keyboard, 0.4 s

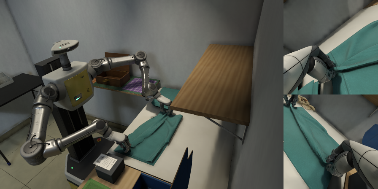R -188 875 815, 16 99 -4, 96 -17 -21, 1, tips 18 44 133, 26 59 136, 7 62 135, -11 60 132. L 115 874 1137, 14 99 -8, -87 16 46, 5, tips 17 -40 133, 25 -59 136, 7 -63 136, -11 -60 132. Base. Camera 904, -5 52 85, 100 10 0

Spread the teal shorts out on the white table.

R> a3 w1 i1 j4 z41 thumb -1 -7 0 index -1 7 -1 middle 0 4 0 ring 0 6 -1 L> a2 r1 w1 i2 j4 z37 thumb 0 7 -1 index -1 -9 -2 middle -1 -7 0 ring 0 -8 -1
